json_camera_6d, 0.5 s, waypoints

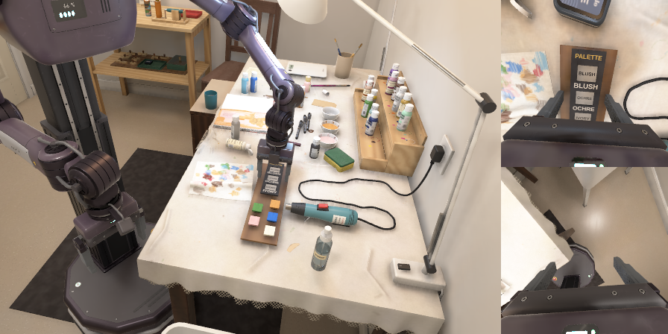R -284 176 737, -5 78 62, -66 44 -61, 110. L 74 27 1127, -5 80 60, 98 15 -13, 78. Base. Camera 1491, 5 -79 -61
{"right": {"position": [-0.284, 0.176, 0.737], "rotation": [0.754, 0.433, -0.494, -0.656, 0.443, -0.611], "gripper": 0.110}, "left": {"position": [0.074, 0.027, 1.127], "rotation": [0.195, -0.580, 0.791, 0.980, 0.155, -0.128], "gripper": 0.078}, "base": [0.000, 0.000, 0.000]}

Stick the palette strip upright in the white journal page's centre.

{"right": {"position": [-0.284, 0.176, 0.737], "rotation": [0.754, 0.433, -0.495, -0.656, 0.443, -0.611], "gripper": 0.110}, "left": {"position": [0.074, 0.026, 1.125], "rotation": [0.195, -0.579, 0.792, 0.980, 0.154, -0.128], "gripper": 0.050}, "base": [0.000, 0.000, 0.000]}
